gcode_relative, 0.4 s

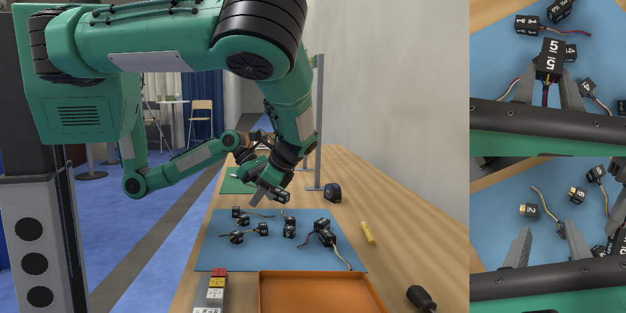R 460 -124 136, -36 46 -81, 50 83 24, 44. L 535 -19 104, 52 -48 -71, -76 -63 -12, 30. Base. Camera 293 -905 415, 14 97 -21, 99 -15 -2

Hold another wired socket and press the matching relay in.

T1 G91 G1 X-8.4 Y3.0 Z-6.4 A-3.1 B-0.2 C15.4 S46.8
T2 G91 G1 X85.0 Y23.6 Z-20.8 A-4.1 B4.2 C-4.6 S19.3
